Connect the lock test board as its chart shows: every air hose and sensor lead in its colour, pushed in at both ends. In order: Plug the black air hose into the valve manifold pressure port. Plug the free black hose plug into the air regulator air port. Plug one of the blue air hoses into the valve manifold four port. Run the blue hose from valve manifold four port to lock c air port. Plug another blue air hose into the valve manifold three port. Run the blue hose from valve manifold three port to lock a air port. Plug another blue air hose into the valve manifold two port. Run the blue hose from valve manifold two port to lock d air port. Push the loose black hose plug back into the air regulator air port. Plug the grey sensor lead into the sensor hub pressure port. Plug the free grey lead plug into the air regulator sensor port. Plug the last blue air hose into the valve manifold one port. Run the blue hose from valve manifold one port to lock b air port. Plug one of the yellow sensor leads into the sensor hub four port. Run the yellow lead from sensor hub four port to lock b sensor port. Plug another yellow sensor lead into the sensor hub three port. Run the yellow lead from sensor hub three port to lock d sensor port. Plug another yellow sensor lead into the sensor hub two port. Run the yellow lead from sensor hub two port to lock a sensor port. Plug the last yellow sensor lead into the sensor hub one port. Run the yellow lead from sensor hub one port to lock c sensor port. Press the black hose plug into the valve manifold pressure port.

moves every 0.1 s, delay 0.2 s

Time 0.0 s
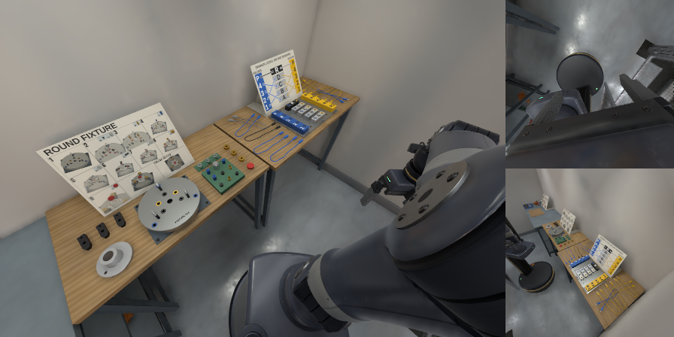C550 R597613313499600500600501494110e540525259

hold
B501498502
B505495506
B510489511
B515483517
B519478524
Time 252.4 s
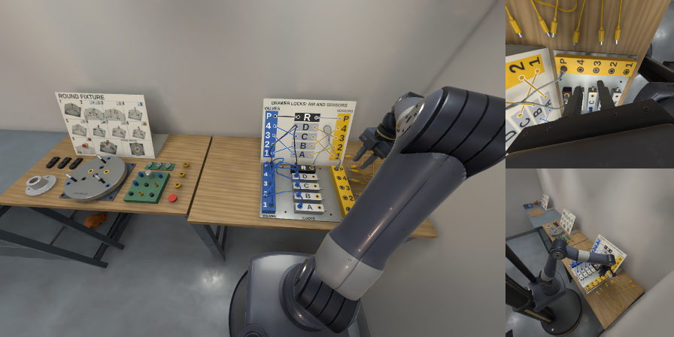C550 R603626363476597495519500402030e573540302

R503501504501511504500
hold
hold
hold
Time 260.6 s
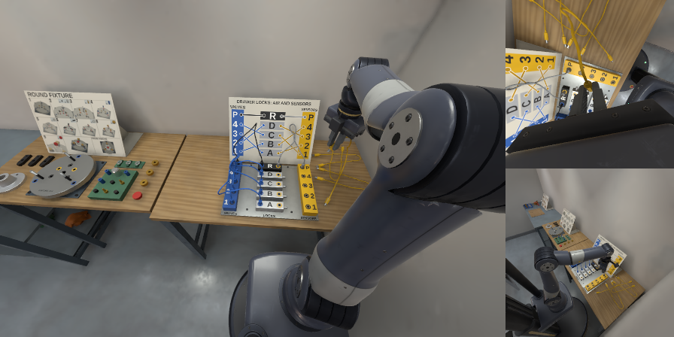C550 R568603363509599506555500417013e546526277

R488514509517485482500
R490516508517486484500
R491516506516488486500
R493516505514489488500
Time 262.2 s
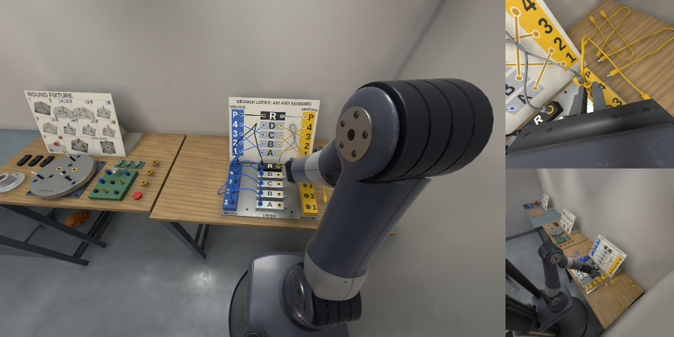C550 R558645369539570560584500445013e540530292

hold
hold
hold
hold
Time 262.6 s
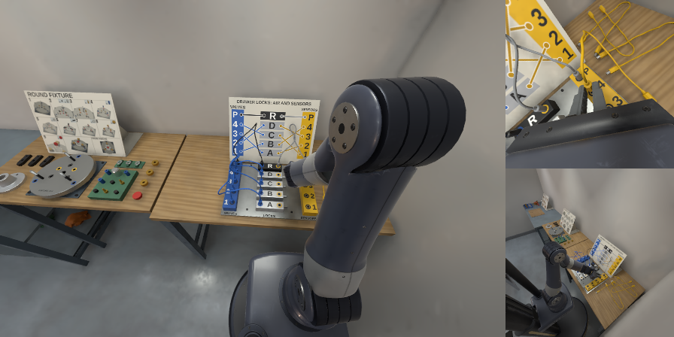C550 R558646369539570560584500445013e540530294

R500502500
R500504500
R500506499
R500508499
R500508499501500500500
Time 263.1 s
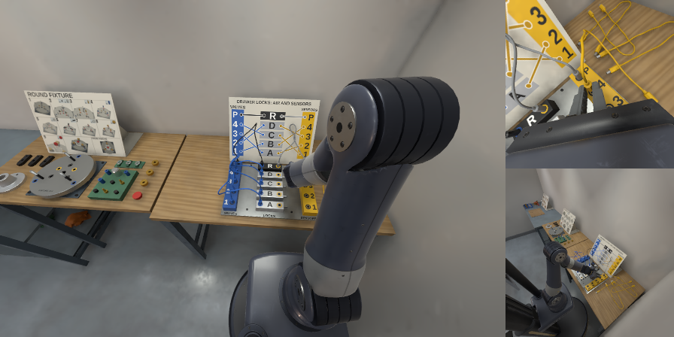C550 R558648369539569560584500445013e540531295

R500507499
R500505499
R500504500
R500504500
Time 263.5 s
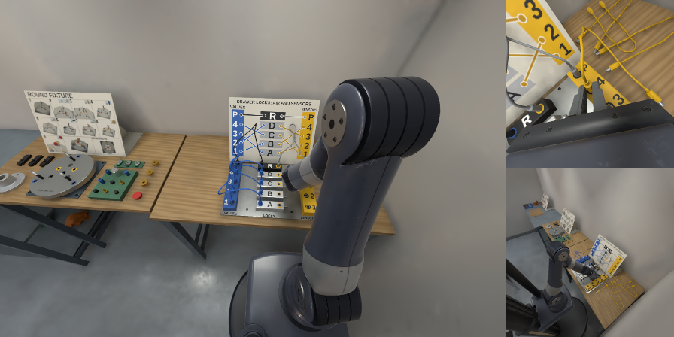C550 R558650369540569561584501445013e539533299

hold
hold
R500505500
R500508500
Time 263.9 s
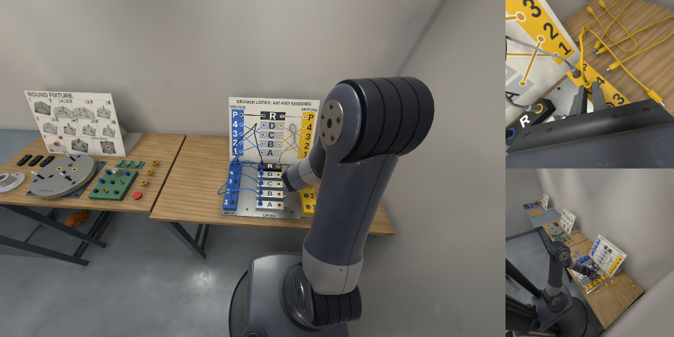C550 R558651369540568561583501445013e539533300

R500511500
R500512500
R500509500
R500508500
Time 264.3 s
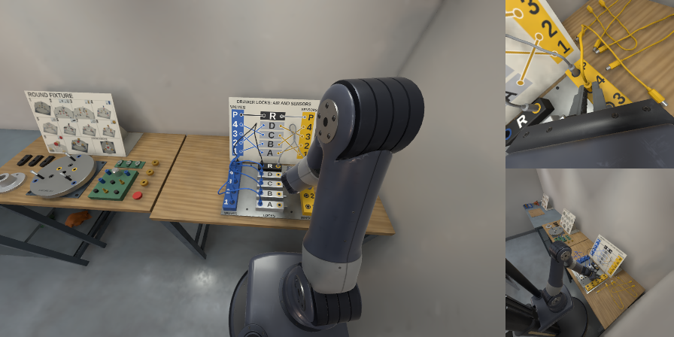C550 R558653369540567562583501445013e538534303

R500505500
R500501500
hold
R500500500
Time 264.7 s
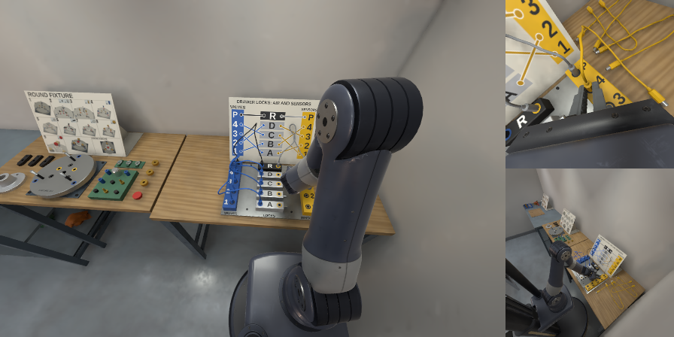C550 R558652369540568561583501445013e539534302

hold
hold
R500500500499500501510
R500500500499500500507
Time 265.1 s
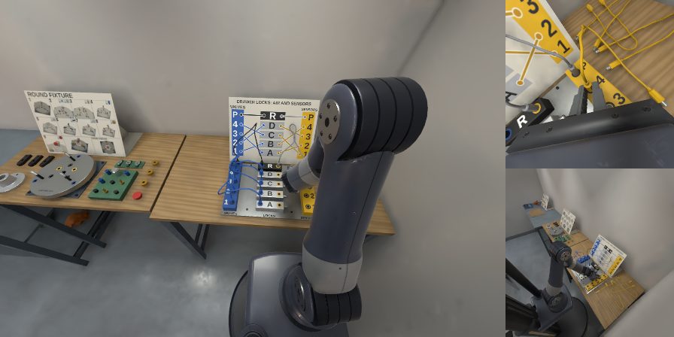C550 R558652369540569561584501445013e539534301

R500500500500500500500
hold
R501499499
R500495497
